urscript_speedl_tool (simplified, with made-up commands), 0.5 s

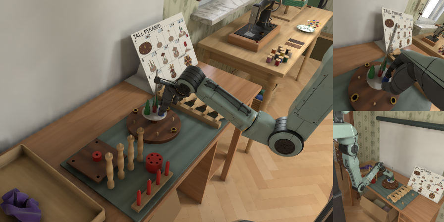R 39 703 903, -31 95 0, 9 3 100, 19, tips 19 29 149, 21 82 150, 8 53 84, -13 50 74. Base. Camera 821, 5 62 78, 100 -8 0

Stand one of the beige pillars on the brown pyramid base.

speedl(in_tool([0.009, -0.016, -0.118, 0.01, -0.01, -0.12]), a=5)
rq_move(213)
set_thumb([0.000, 0.000, 0.000])
set_index([0.000, 0.000, 0.000])
set_middle([0.000, 0.000, 0.005])
set_ring([0.000, -0.001, 0.005])
set_base([0.000, 0.000, 0.000])
